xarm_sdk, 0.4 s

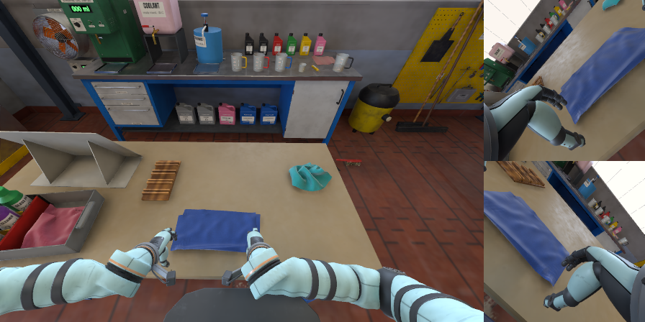R 270 -30 922, 0 0 -100, 100 0 0, 59, tips 12 3 105, 18 75 105, 3 75 105. L 270 215 922, 0 0 -100, -100 0 0, 60, tips 13 -3 105, 18 -75 106, 3 -75 105. Base. Head 0 45. Camera 84 1 1504, 69 0 -72, 0 -100 0
right.set_servo_cartesian([270.2, -30.2, 922.0, -179.9, 0.0, 90.1])
right.set_gripper_position(623)
right.move_thumb(12.4, 3.4, 104.6)
right.move_index(18.1, 74.8, 105.3)
right.move_middle(3.4, 75.3, 105.1)
left.set_servo_cartesian([269.8, 215.4, 922.1, -180.0, 0.1, -90.0])
left.set_gripper_position(628)
left.move_thumb(12.7, -3.2, 104.7)
left.move_index(17.9, -75.3, 105.5)
left.move_middle(3.4, -75.5, 105.5)
base.move(0.0, 0.0, 0.0)
head.move(0.1, 45.0)

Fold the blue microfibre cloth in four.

right.set_servo_cartesian([271.5, -30.7, 921.6, -180.0, 0.0, 90.1])
right.set_gripper_position(626)
right.move_thumb(12.5, 3.1, 104.6)
right.move_index(18.0, 75.0, 105.3)
right.move_middle(3.4, 75.0, 105.1)
left.set_servo_cartesian([270.4, 215.2, 922.2, -180.0, 0.1, -90.0])
left.set_gripper_position(631)
left.move_thumb(12.3, -3.2, 104.6)
left.move_index(17.8, -75.9, 105.5)
left.move_middle(3.5, -75.7, 105.5)
base.move(0.0, -0.2, 0.0)
